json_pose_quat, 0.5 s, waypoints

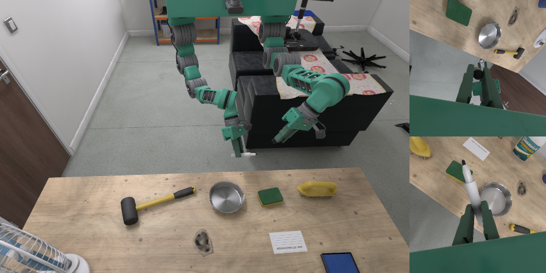R 644 8 163, 63 22 -75, 68 -62 39, 17. L 673 129 291, 5 -47 -88, 30 -83 46, 17. Base. Camera 1216 -149 908, -68 1 -73, 3 100 -1
{"right": {"position": [0.644, 0.008, 0.163], "rotation": [0.052, 0.830, 0.430, 0.351], "gripper": 0.017}, "left": {"position": [0.673, 0.129, 0.291], "rotation": [0.243, 0.957, 0.156, -0.011], "gripper": 0.017}, "base": [0.000, 0.000, 0.000]}

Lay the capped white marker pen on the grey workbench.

{"right": {"position": [0.633, 0.062, 0.193], "rotation": [0.022, 0.818, 0.325, 0.473], "gripper": 0.000}, "left": {"position": [0.670, 0.125, 0.285], "rotation": [0.244, 0.958, 0.151, -0.014], "gripper": 0.000}}
